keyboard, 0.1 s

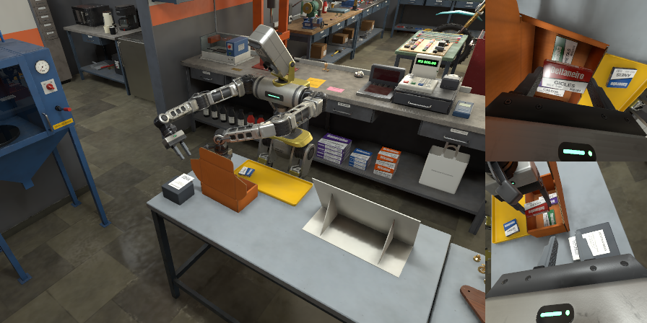R -310 881 1371, 54 72 -43, -62 0 -78, 34. L -125 970 1343, 0 100 1, 57 -1 82, 83. Base. Camera 1883, -2 56 83, 100 3 0

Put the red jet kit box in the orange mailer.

L> a2 s1 x5
